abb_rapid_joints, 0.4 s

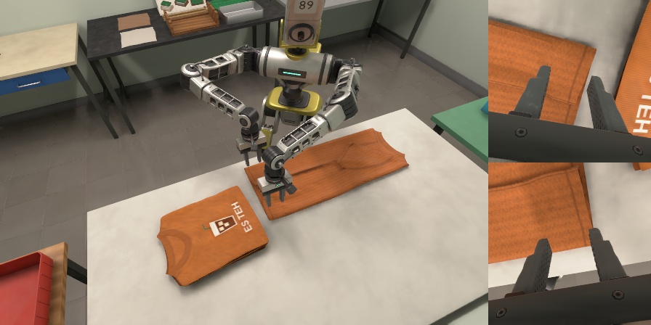R joints 101 31 -106 106 -89 69 -145, 439 -69 84, 13 12 -98, 65 -76 0, 42. L joints 102 1 -123 49 112 -73 83, 596 64 83, 13 11 -99, 64 -77 0, 42. Torso joints 349. Base. Camera 1086 143 912, -59 -23 -78, -32 95 -4
T_ROB_R: MoveAbsJ [101.0,30.8,-105.8,106.1,-89.3,69.2,-145.4], vmax, fine, tool0;
T_ROB_R: g_MoveTo 42.3;
T_ROB_L: MoveAbsJ [102.1,0.8,-123.1,49.1,111.7,-73.2,83.2], vmax, fine, tool0;
T_ROB_L: g_MoveTo 42.0;
Set_torso [348.9];
Set_base [0.0,0.0,0.0];

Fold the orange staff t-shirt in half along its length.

T_ROB_R: MoveAbsJ [98.3,30.5,-107.4,105.6,-92.3,67.0,-144.9], vmax, fine, tool0;
T_ROB_L: MoveAbsJ [99.1,0.2,-123.3,47.8,110.1,-71.3,83.4], vmax, fine, tool0;
Set_base [0.0,0.1,0.0];
